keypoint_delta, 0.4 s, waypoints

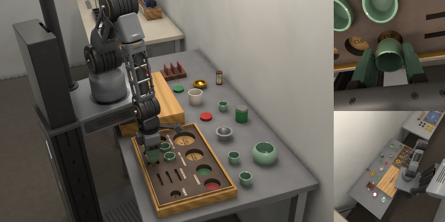R -113 848 1036, 0 100 0, 27 0 -96, 41. Base. Camera 1725, -4 55 84, 100 7 0

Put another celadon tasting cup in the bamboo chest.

R501502500501499495499499503 B500500500
